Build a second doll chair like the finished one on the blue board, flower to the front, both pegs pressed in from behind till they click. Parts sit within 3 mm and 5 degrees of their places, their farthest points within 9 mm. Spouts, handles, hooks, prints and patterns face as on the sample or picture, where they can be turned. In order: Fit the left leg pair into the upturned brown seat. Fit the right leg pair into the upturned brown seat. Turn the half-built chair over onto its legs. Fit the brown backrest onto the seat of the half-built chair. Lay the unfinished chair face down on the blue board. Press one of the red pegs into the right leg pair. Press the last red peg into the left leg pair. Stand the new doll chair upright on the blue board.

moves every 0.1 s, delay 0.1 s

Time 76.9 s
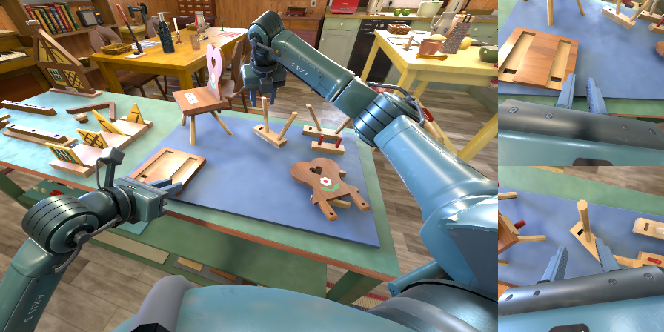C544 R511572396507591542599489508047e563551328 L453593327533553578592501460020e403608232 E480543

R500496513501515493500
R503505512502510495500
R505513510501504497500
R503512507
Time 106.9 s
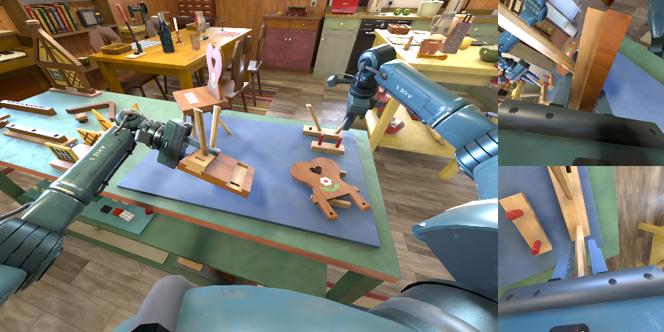C544 R581590390509596526532472591020e603556308 L477584338592532476461586467029e415576278 E480543

hold
hold
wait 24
R499488499500499500500
R496476497501498500500
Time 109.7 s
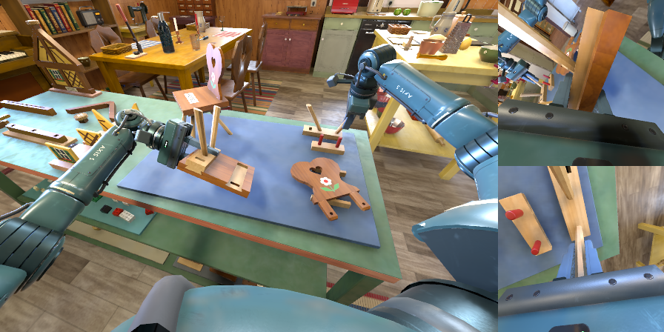C544 R581590390509596526532473591015e603556308 L477584338592532476461586467029e415576278 E480543

R486466492502494501500
R477462485503490502500
R471463479503487503500
R469469476503484504500
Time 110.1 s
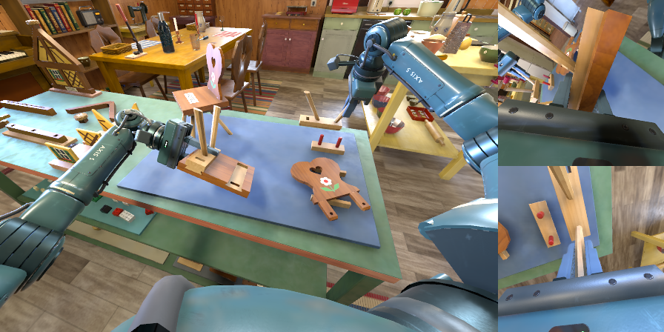C544 R574575386504595530522470593015e603553308 L477584338592532476461586467029e415576278 E480543

R470478474502482505500
R472484473501482505500
R473488473500482505500
R475492473500482506500
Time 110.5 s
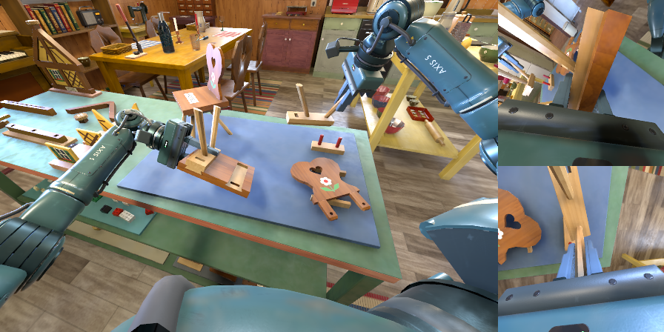C544 R561566374490594532499468595015e607551305 L477584338592532476461586467029e415576278 E480543

R476494473500482506500
R476494472499482505500
R476494473499482505500
R477495473500482505500
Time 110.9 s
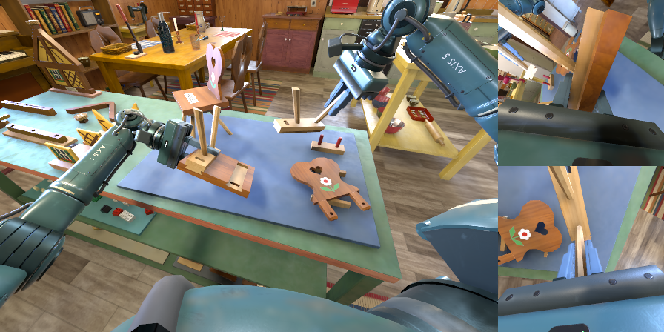C544 R550563363475593527475467591015e610550302 L477584338592532476461586467029e415576278 E480543

R477495472500481506500
R477495472499481505500
R477495472499482505500
R477496472500482505500
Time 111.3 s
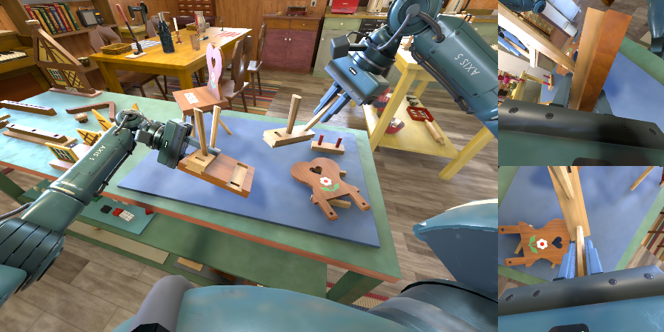C544 R540561350462591518453465581015e611550300 L477584338592532476461586467029e415576278 E480543

R476496472500482506500
R475495472499482506500e499501502
R474496472499482506500
R473497472499482506500
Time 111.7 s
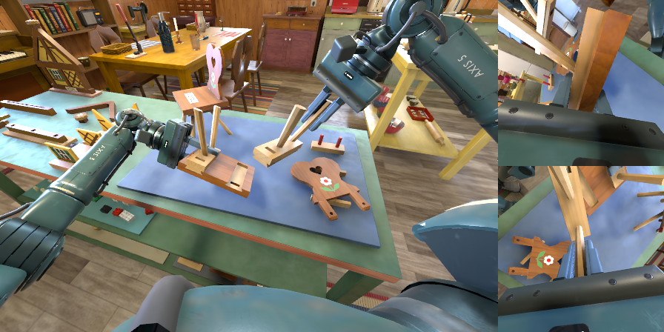C544 R530559338452587506436460566015e611551301 L477584338592532476461586467029e415576278 E480543

R472498471499483507500
R469499471499483507500
R465501472498483508500
R461504473497484509500
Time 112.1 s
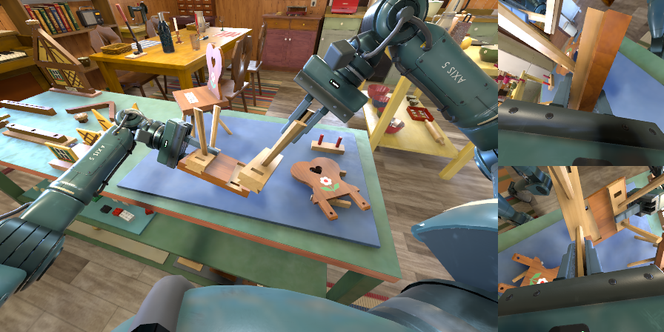C544 R516559326444582491425454548015e606553305 L477583338592532476461586467029e415576278 E480543

R462509477497486509500
R467513481497488507500
R477517489498493504500
R488519497
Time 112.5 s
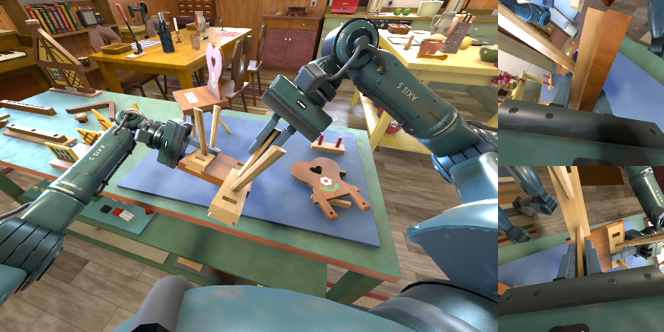C544 R501563316438575475422447534015e597560311 L477583338592532476461586467029e415576278 E480543

R496512500
hold
hold
hold
hold
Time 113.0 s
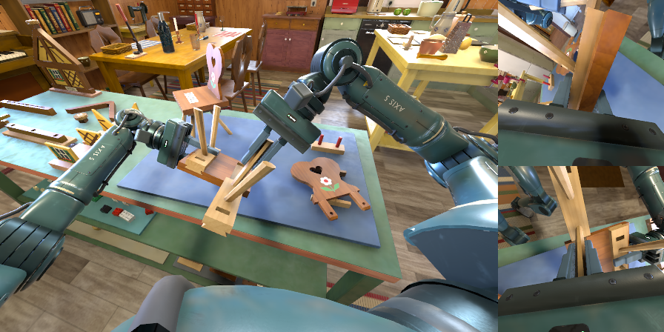C544 R499568316438575475422447534015e596563312 L477583338592532476461586467029e415576278 E480543

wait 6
R501501502500500501500
R501502503
R501502504
R501502504
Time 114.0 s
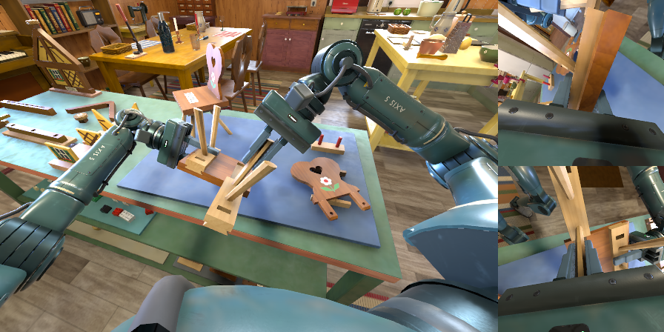C544 R499568317437574475423446534015e596564311 L477583338592532476461586467029e415576278 E480543

R501502504
R501502504
R500502505
R500502506
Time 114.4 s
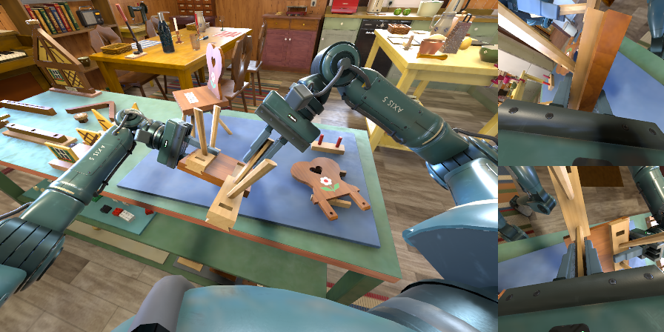C544 R500569319438574475423446534015e597564311 L477583338592532476461586467029e415576278 E480543

R501503508
R501503509
R501502505
hold
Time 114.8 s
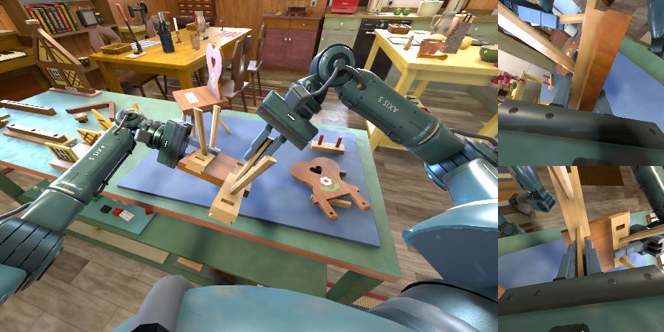C544 R500571322438574475423446534015e596565311 L477583338592532476461586467029e415576278 E480543

R500500500
hold
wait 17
R501503508
R502506517
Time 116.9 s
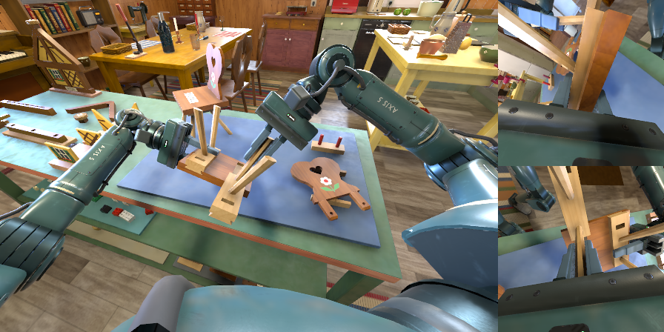C544 R500571323438574475423446534015e596565311 L477583338592532476461586467029e415576278 E480543

R502509523500500500500
R502510525
R503511527
R503511527
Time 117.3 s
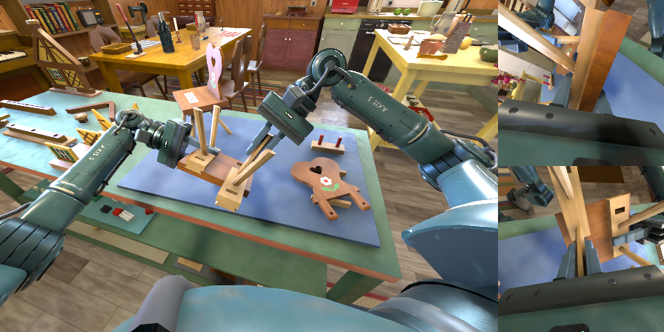C544 R501574332438575475422447533015e594566312 L477583338592532476461586467029e415576278 E480543

R503512527
R503511526
R502508521
R501506515
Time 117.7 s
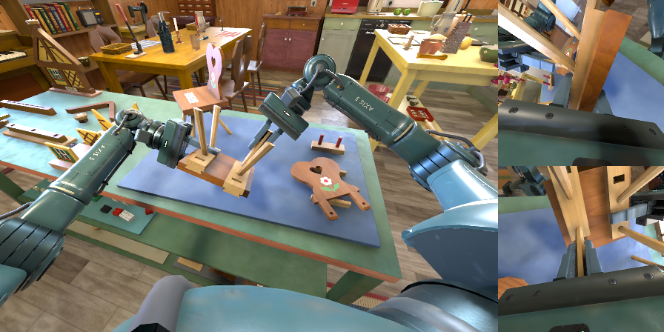C544 R502580343438574475422447533015e591568314 L477583338592532476461586467029e415576278 E480543

R501504511
R501503508
hold
R500500501
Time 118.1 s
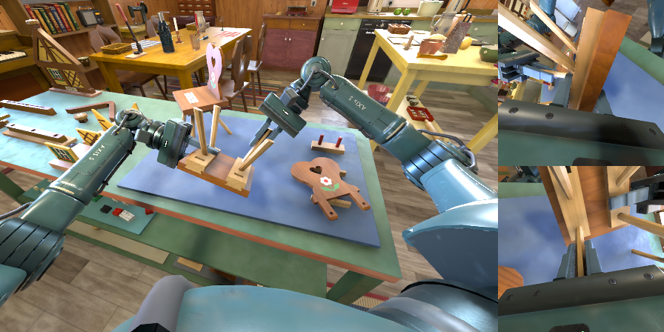C544 R503582349438575475422447533015e589568315 L477583338592532476461586467029e415576278 E480543

hold
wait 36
R500500500500500500520
hold
hold
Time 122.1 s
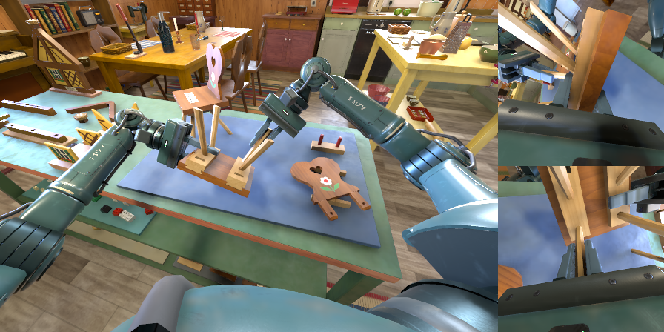C544 R503582349438575475422446533015e589568315 L477583338592532476461586467029e415576278 E480543

R500500500
R501499500
R506492502
R513484505
